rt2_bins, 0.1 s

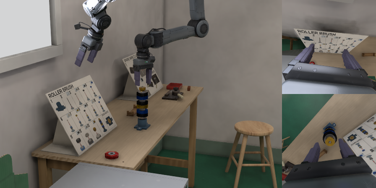R 218 0 239, 1 0 -100, 51 86 0, 62. L 398 280 382, 43 -4 -90, -9 -100 0, 92. Base. Camera -468 1934 709, 33 -91 -25, -94 -34 0

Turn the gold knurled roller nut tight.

0 121 118 139 128 128 128 86 128 128 128 128 128 128 4 128 128 128
